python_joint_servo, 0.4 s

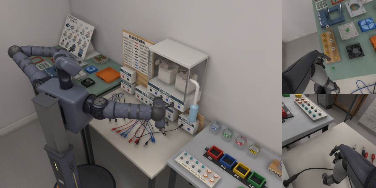R joints 91 68 -118 97 -104 91 28, 426 -507 859, 32 -32 -89, -94 -22 -26, 42, tips 13 8 119, 15 87 120, 7 43 74, -10 41 65, -22 39 59. L joints -12 115 14 126 -81 76 -42, 414 340 1057, 17 -49 -85, 0 -87 50, 72, tips 15 12 123, 16 -106 124, 6 -44 74, -10 -40 66, -21 -39 60. Torso joints 701. Base. Camera -743 -964 2133, 69 40 -61, 51 -86 1
right.servo_j([1.594, 1.190, -2.062, 1.687, -1.808, 1.592, 0.491])
right.gripper.move(0.042)
right.move_thumb(0.013, 0.008, 0.119)
right.move_index(0.015, 0.087, 0.120)
right.move_middle(0.007, 0.043, 0.074)
right.move_ring(-0.010, 0.041, 0.065)
right.move_little(-0.022, 0.039, 0.059)
left.servo_j([-0.209, 2.001, 0.250, 2.201, -1.409, 1.320, -0.740])
left.gripper.move(0.072)
left.move_thumb(0.015, 0.012, 0.123)
left.move_index(0.016, -0.106, 0.124)
left.move_middle(0.006, -0.044, 0.074)
left.move_ring(-0.010, -0.040, 0.066)
left.move_little(-0.021, -0.039, 0.060)
torso.move(0.701)
base.move(0.000, 0.000, 0.000)

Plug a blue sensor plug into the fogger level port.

right.servo_j([1.535, 1.073, -2.028, 1.482, -1.465, 1.708, 0.869])
right.move_thumb(0.014, 0.007, 0.119)
right.move_index(0.015, 0.086, 0.120)
right.move_middle(0.007, 0.043, 0.073)
right.move_ring(-0.010, 0.040, 0.066)
right.move_little(-0.021, 0.039, 0.059)
left.move_little(-0.022, -0.039, 0.060)
